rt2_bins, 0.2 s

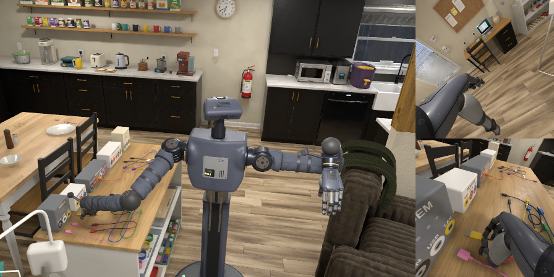R 150 -715 34, 3 -42 -91, -100 6 -6, 0, tips 17 36 107, 19 53 109, 7 44 68, -10 41 60, -21 40 54. L 410 453 472, 0 0 -100, -100 0 0, 96, tips 15 12 123, 21 -106 124, 4 -106 125, -13 -107 122, -28 -104 102. Base. Camera 1484 120 1198, -90 -11 -42, -13 99 4

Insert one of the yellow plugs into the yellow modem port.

0 128 118 127 136 121 120 255 128 128 128 128 128 128 128 128 128 128 128 128 128 128 128 128 128 128 128 128 128 0 128 128 128 128 128 128 128 128 128 128 128 128 128 128 128 128 128 128
